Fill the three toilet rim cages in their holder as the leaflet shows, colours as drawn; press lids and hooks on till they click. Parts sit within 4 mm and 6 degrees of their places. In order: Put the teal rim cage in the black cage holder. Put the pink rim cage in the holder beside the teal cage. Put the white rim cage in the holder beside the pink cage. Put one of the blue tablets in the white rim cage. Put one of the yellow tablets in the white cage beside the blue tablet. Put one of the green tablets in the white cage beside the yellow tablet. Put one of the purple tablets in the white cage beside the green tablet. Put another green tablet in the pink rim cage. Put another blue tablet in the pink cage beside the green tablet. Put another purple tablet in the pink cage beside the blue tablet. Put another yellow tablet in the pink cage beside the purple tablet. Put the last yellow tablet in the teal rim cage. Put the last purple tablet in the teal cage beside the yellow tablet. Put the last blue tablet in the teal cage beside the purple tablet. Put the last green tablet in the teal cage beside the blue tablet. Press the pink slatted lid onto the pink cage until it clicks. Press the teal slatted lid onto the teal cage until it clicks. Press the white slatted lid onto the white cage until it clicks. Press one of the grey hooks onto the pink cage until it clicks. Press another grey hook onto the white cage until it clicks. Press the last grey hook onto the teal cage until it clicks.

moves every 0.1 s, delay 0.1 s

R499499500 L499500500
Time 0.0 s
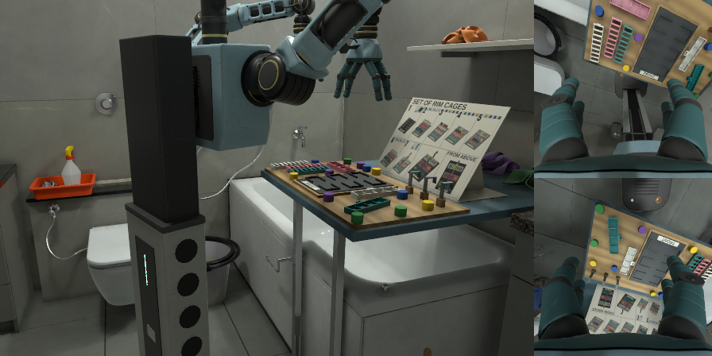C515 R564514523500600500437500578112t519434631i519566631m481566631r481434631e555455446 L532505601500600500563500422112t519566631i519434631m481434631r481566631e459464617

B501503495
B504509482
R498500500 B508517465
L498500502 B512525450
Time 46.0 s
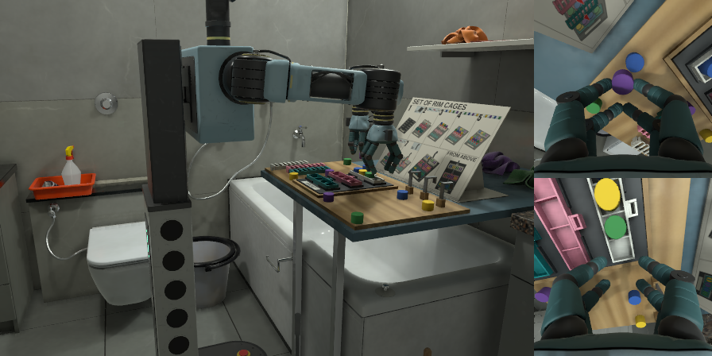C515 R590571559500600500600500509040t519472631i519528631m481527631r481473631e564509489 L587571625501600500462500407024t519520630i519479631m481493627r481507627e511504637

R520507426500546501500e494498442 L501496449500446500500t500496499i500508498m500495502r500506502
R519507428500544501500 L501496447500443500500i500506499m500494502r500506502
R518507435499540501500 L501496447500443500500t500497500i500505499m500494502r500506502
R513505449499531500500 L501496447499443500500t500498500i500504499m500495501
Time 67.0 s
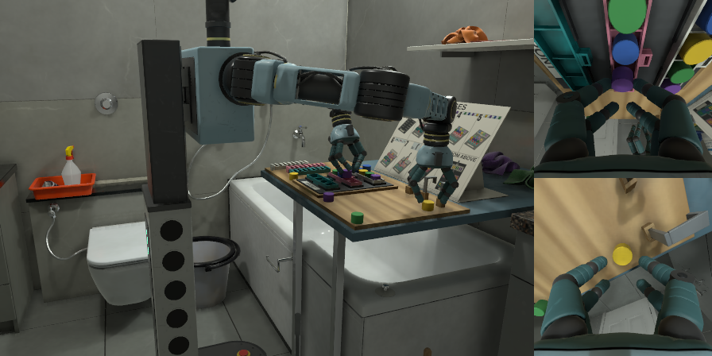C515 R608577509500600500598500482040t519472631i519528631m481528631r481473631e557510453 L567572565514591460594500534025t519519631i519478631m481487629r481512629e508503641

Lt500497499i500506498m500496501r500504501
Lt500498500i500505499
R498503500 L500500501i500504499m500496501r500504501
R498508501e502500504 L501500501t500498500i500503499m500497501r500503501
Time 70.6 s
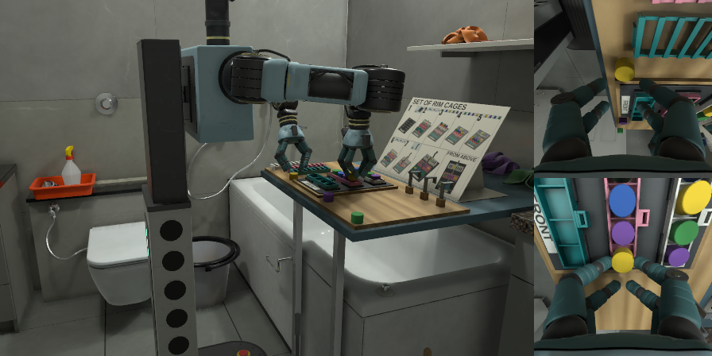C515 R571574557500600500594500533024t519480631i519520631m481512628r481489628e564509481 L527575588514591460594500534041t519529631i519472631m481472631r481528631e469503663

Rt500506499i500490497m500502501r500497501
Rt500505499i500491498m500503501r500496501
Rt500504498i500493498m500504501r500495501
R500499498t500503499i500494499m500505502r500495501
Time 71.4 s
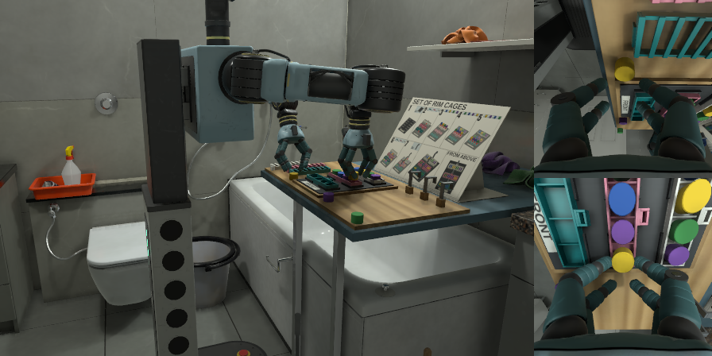C515 R571574557500600500594500533025t519480631i519521632m481517630r481483630e564509481 L527575588514591460594500534041t519529631i519472631m481472631r481528631e469503663

Rm500496499
R499500499i500490497m500499500 L499501499
R499502499t500505499i500491498m500501501r500499501 L500506499
R499505499i500492498m500502501r500498501 L501512499t500495500i500505500m500505500r500495500
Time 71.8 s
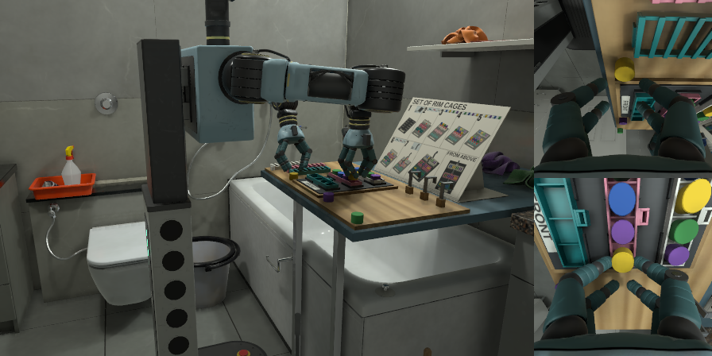C515 R571574557500600500594500533024t519480631i519520631m481513628r481487629e564509481 L527575588514591460594500534041t519529631i519472631m481472631r481528631e469503663

R500508499t500504499m500503501r500497501 L501514499
R500509499t500503499i500495498r500498500 L500512499i500505500m500505500r500495500
R499508499t500501500i500498500m500499500r500501500 L499507499t500496500i500505500m500505500r500495500
R499505499t500499500i500501500m500499500r500501500 Lt500498500i500502500m500502500r500499500
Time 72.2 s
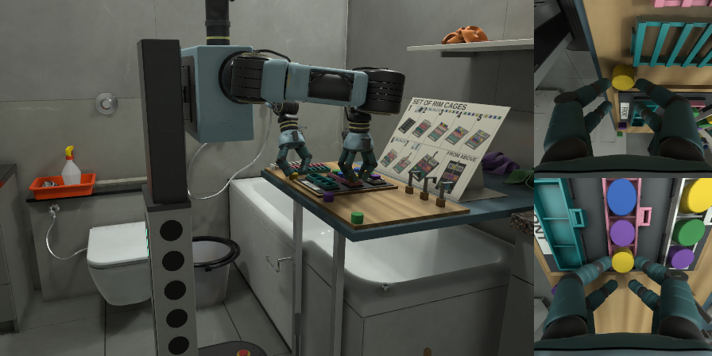C515 R571576557500600500594500533025t519479631i519521631m481515629r481485630e564510481 L527579588514591460594500533032t519524631i519476631m481476631r481523631e471505663

Rt500497500i500503500m500502500r500498500 L499497499t500493499i500512497m500511497r500489497
Rt500495500i500505500m500505500r500495500 L500492499t500485495i500523491m500522491r500478491
R499495499t500492500i500507500m500511501r500489501 L504480495t500482493i500528488m500527488r500473488
R499489499t500495500i500505500m500510501r500490501 L509471491t500485494i500523490m500516493r500484493
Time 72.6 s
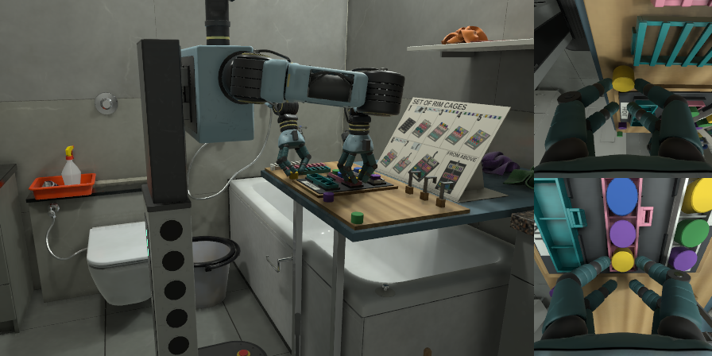C515 R571578557500600500594500533033t519475631i519524632m481518629r481482630e564511481 L528579588514591460594500534024t519520630i519481631m481491627r481509627e471505663

R497484496t500498500m500508501r500492501 L518472483t500487496i500520493m500505499r500495499
R494483492m500505501r500495501 L525480477t500491498i500516495m500501501r500500501e536490489
R488489484 L530486474t500493499i500512497m500498502r500502502e542491485
R481496475 L530489473t500495499i500510497m500496502r500504502e540492484
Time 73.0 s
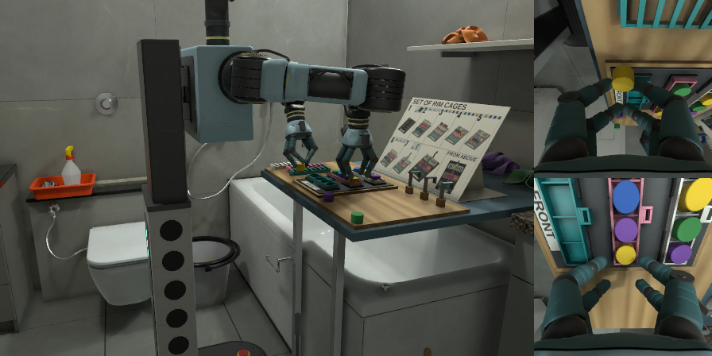C515 R570573555500600500594500533040t519472631i519528632m481527631r481473631e564509480 L534570582514591460594500534024t519520630i519480631m481493627r481507627e477501661

R470501463 L524495478t500496499i500507498m500494502r500506502
R462503453 L516501484t500497499i500506498m500493502r500507502
R458504449 L508507491i500505499m500494502r500506502
R459505451 L502508496t500498500i500504499m500495501r500505501
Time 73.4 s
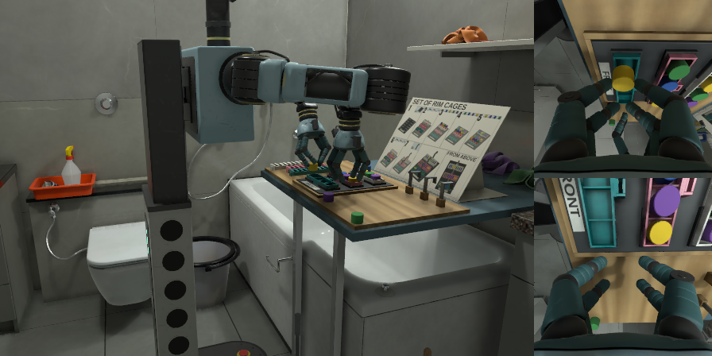C515 R560573542501600501594499533040t519472631i519528632m481527631r481473631e563509468 L542569575513591460594501533026t519521631i519480631m481487629r481513629e489500656

R466506460 L500507499
R476508472 L499505500
R486508484 Lt500497499
R493508493 Lt500496499i500505499m500501500r500499500
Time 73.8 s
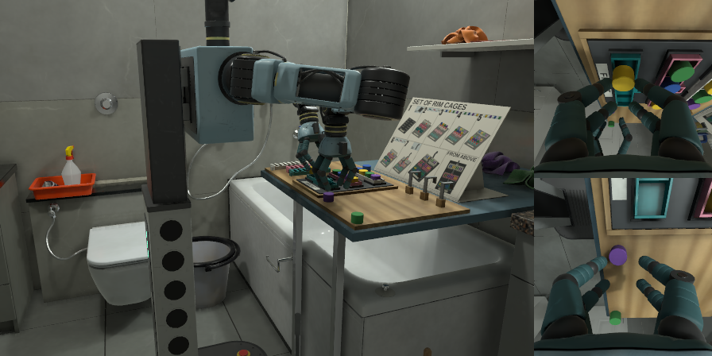C515 R549575530500600501594499533040t519472631i519528632m481527631r481473631e558509455 L543571574514591460594500534026t519522631i519479631m481484630r481516630e491501655

R497506498 Li500506498
L499500500t500496499i500507498m500503500r500497500
R499502500 Lr500498500
Li500506499m500501500r500499500
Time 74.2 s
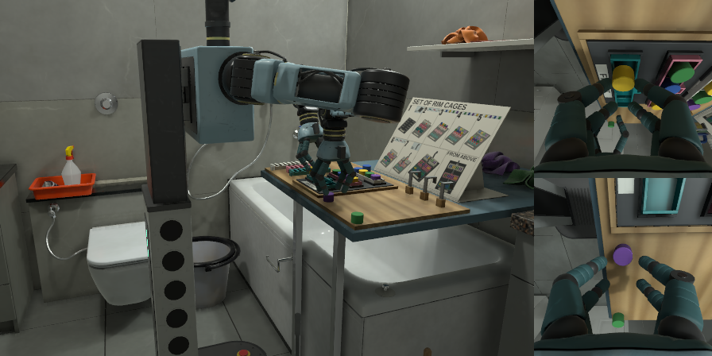C515 R548577529500600500594500533040t519472631i519528632m481527631r481473631e557510454 L543572574514591460594500534026t519521631i519480631m481485630r481515630e491501655

Lt500497499i500505499m500498500r500501500
Li500504499r500502500
Lt500498500m500497501r500503501
Li500503499
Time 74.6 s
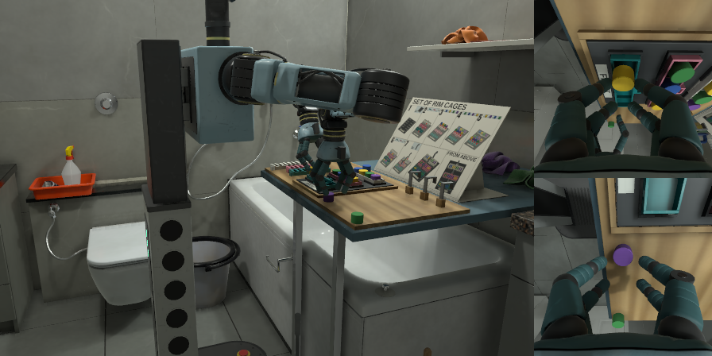C515 R548577529500600500594500533040t519472631i519528632m481527631r481473631e557511454 L543572574514591460594500534026t519521631i519479632m481484630r481515630e491501655

L500500500i500504498m500499500r500501500
L501500499t500497499i500504499
R499502499 L501502499t500498499i500503499r500501500
R499507499 L501505499m500499500
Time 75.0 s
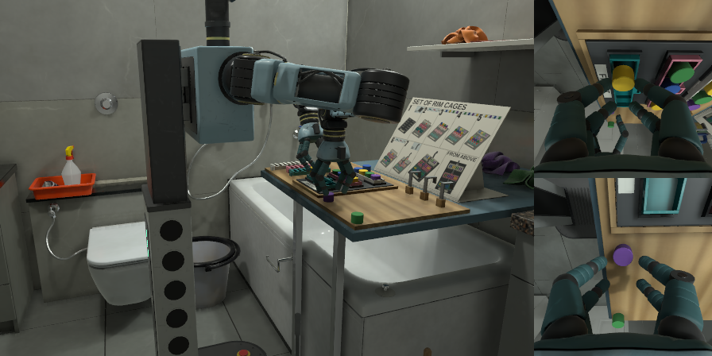C515 R548577529500600500594500533040t519472631i519528632m481527631r481473631e557511454 L543572574514591460594500534026t519521631i519479631m481483630r481517630e491501655

R499511499500499500500t500505500i500494499m500495500r500505500 L500508500t500497499i500504499m500501500r500499500
R499512500 L499509500t500495499i500508498m500504499r500496499
R499509500t500505500i500494500m500495500r500505500 L499508500t500498499i500504499m500502499r500498499
R500505500t500505500i500495500m500495500r500505500 L499505499t500501500i500499500m500499500r500501500
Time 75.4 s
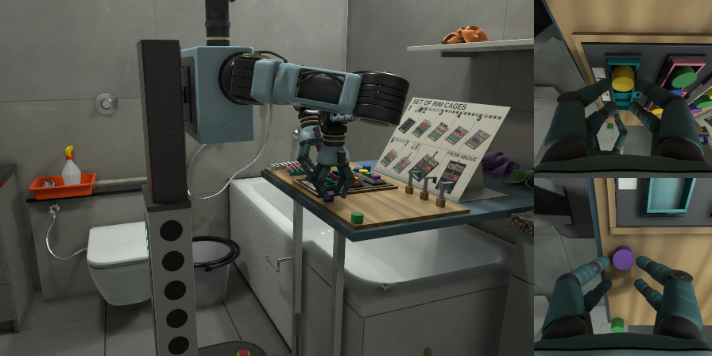C515 R548580529500600500594500534033t519475631i519525631m481524631r481475631e557512454 L543574574514591460594500534026t519521631i519479631m481484630r481516630e492502655

R499500500t500504499i500494499m500494499r500506499 L499502499t500503500i500497500m500495501r500505501
R499495500t500512496i500483494m500483494r500517494 Lt500504500i500495500m500493501r500507501
R499486504t500514495i500479492m500480492r500521492 L499497500t500507500i500493500m500490501r500510501
R499473511t500512496i500482493m500486494r500515494e506488509 L499492500t500504500i500495500m500491501r500509501
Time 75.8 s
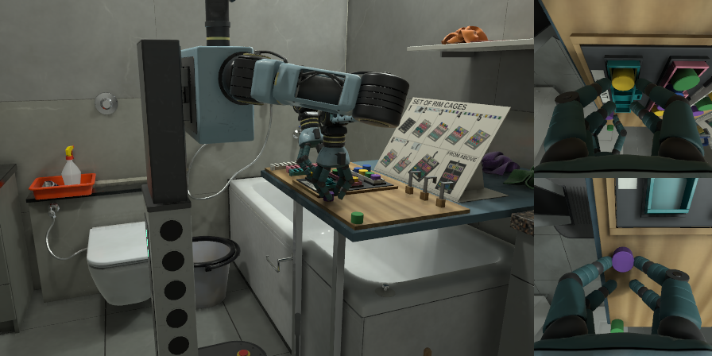C515 R548581529500600500594500534024t519480630i519520631m481513628r481487629e557512454 L543576574514591460594500534033t519525631i519476631m481480631r481520631e492503655

R498468523t500511497i500483495m500495499r500505499e511487524 L502487502501501500500m500493500
R497471537t500508498i500487496m500502501r500498501e516487537 L507484506502504500500m500496500r500504500
R496476550t500506498i500490497m500505502r500495502e517492552 L515486514504508501500
R495478559500501500500t500504499i500493498m500506502r500494502e515494560 L525492521506512502500
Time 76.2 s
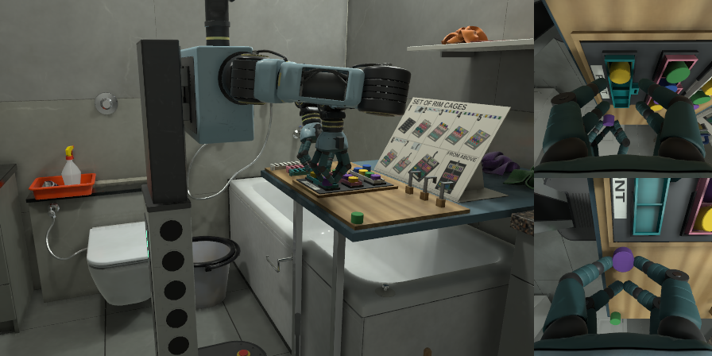C515 R548572535500600500594500534024t519480631i519520631m481507627r481493627e560508461 L544572575513591461595500532040t519528631i519472631m481473631r481527631e492501655

R495483561t500503500i500494499m500507503r500493503e510496562 L533497528508516502500
R495491557t500503500i500495499m500506502r500494502 L538500531510518502500
R495501548 L541501533511520501500
R496511535t500503499i500496499m500503501r500497501 L542501534512520500500
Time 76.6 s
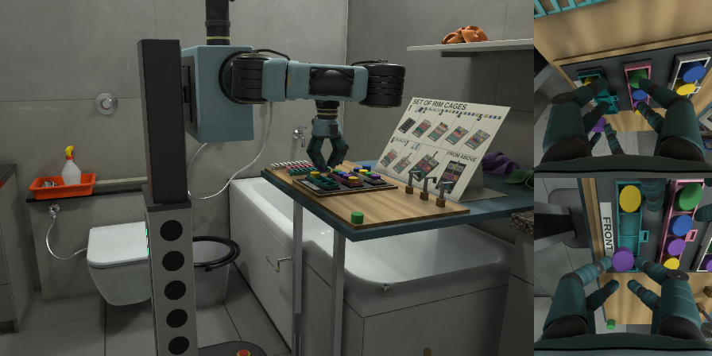C515 R547566556499600499594501533025t519479631i519521631m481514629r481486629e565507482 L555571584505594467599500515040t519528631i519472631m481472631r481528631e497500651

R497517522t500502499r500497501 L542501534512520499500
R499519510i500497499m500502501 L542501534512520499500
R499516503 L542502534512520498500
R499511499t500504499i500494498m500499499r500501499 L542502534513521497500
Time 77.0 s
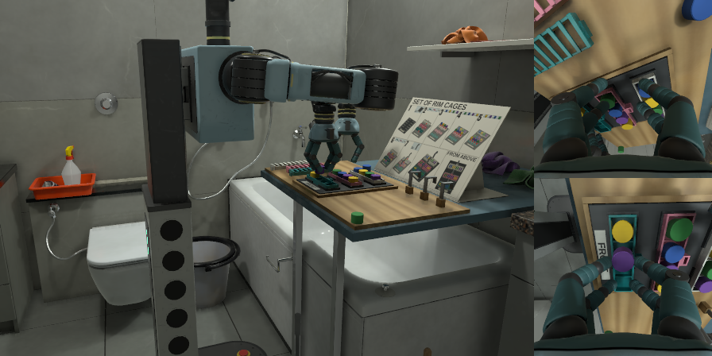C515 R546572566499600499594501533026t519479631i519521631m481517630r481483630e564509492 L571571598497598481599501488040t519528631i519472631m481472631r481528631e505501644

Rt500505499i500492498m500497499r500504499 L540502533512520496500
Ri500491498m500496499r500505499 L537502532511518496500
Rt500506499i500491497m500496499r500504499 L531504527510515496500
Rt500505499i500492498m500498500 L523507520508511496500
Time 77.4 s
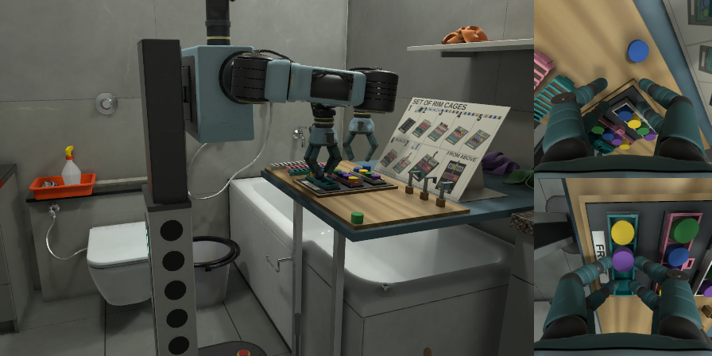C515 R546574566500600500594500533025t519480631i519521631m481514629r481486629e564511492 L585572609497600494594501465040t519528631i519472631m481472631r481528631e513502634

Rt500504499i500494498m500501500r500499500 L514510512505507497500
Rt500503499i500495499m500503501r500497501 L507511506503504498500
Rt500502499i500496499m500504501r500496501 L502509502
Ri500497499r500496501 L500506500
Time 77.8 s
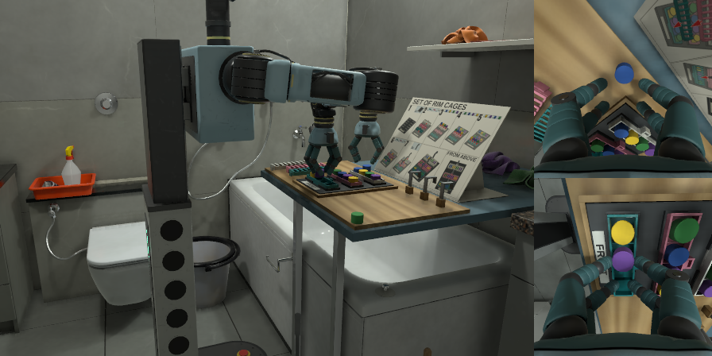C515 R546574566500600500594500533025t519480631i519521631m481515630r481486630e564511492 L591576613499600499590501457040t519528631i519472631m481472631r481528631e517505629

Rm500503501r500497501 L499503500
Ri500496498m500501500r500499500
Rt500505499i500492498m500497499r500503499
Ri500490497m500495498r500505498
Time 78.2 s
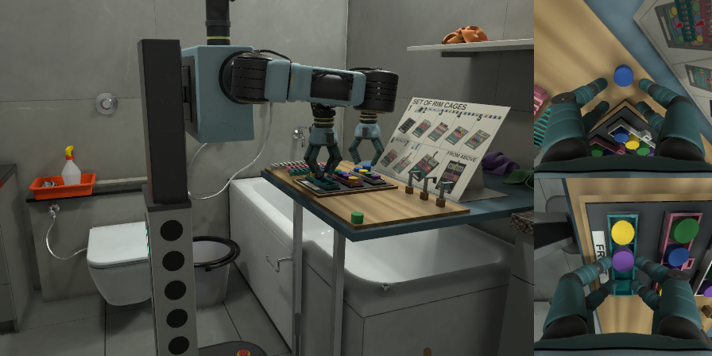C515 R546574566500600500594500533026t519479631i519521631m481517630r481483630e564511492 L591577614500600500590500457040t519528631i519472631m481472631r481528631e517505628

Rt500507498i500489497m500494498r500506498
Rt500506498i500490497m500496499r500504499
Rt500505499i500492498m500499500r500501500
Rt500504499i500493498m500502501r500498501
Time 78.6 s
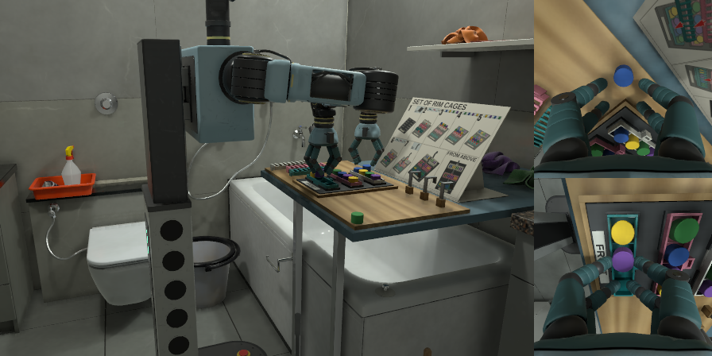C515 R546574566500600500594500533025t519480631i519521631m481512629r481488629e564511492 L591577614500600500590500457040t519528631i519472631m481472631r481528631e517505628

Rt500503499i500495498m500504501r500496501
Ri500496499m500504501r500496501 L498499500
Rt500502499m500504501r500496501
Rt500503500i500494499m500501501r500499501
